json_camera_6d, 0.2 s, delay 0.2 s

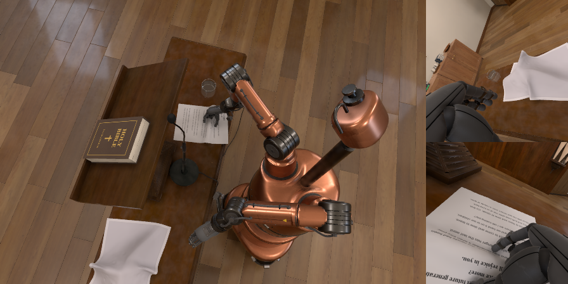R -15 -100 1871, -20 71 67, -94 -33 6, 32, tips 15 8 106, 15 69 107, 5 36 57, -8 34 51. L -37 329 1304, -7 37 93, 85 -47 25, 81, tips 13 10 103, 18 -89 104, 3 -89 105, -11 -90 102. Camera 2467, 7 -37 -93
{"right": {"position": [-0.015, -0.100, 1.871], "rotation": [-0.268, 0.621, -0.736, -0.941, -0.331, 0.064], "gripper": 0.032, "thumb": [0.015, 0.008, 0.106], "index": [0.015, 0.069, 0.107], "middle": [0.005, 0.036, 0.057], "ring": [-0.008, 0.034, 0.051]}, "left": {"position": [-0.037, 0.329, 1.304], "rotation": [-0.525, -0.803, 0.283, 0.848, -0.466, 0.253], "gripper": 0.081, "thumb": [0.013, 0.010, 0.103], "index": [0.018, -0.089, 0.104], "middle": [0.003, -0.089, 0.105], "ring": [-0.011, -0.090, 0.102]}}

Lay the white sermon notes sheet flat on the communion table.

{"right": {"position": [-0.017, -0.100, 1.878], "rotation": [-0.403, 0.566, -0.719, -0.878, -0.461, 0.129], "gripper": 0.037, "thumb": [0.013, 0.005, 0.105], "index": [0.013, 0.072, 0.106], "middle": [0.005, 0.036, 0.056], "ring": [-0.008, 0.035, 0.049]}, "left": {"position": [-0.038, 0.328, 1.305], "rotation": [-0.526, -0.802, 0.284, 0.848, -0.466, 0.253], "gripper": 0.081, "thumb": [0.013, 0.010, 0.103], "index": [0.018, -0.089, 0.104], "middle": [0.003, -0.089, 0.105], "ring": [-0.011, -0.090, 0.102]}}
